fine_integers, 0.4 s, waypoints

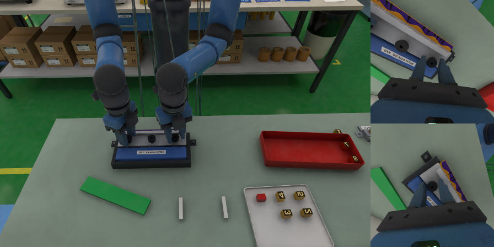R 435 -118 64, 0 0 -100, -92 38 0, 33. L 431 34 65, 0 0 -100, -39 92 0, 33. Base. Camera 889 68 631, -67 0 -74, 0 100 0
43536,-11759,6428,17446,-26119,19,3302,43109,3353,6534,-6267,30741,63,3302,0,0,0

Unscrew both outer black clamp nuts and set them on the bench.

43558,-11766,6486,4249,-31115,20,3302,43111,3364,6475,7922,30346,22,3301,-2,1,-1
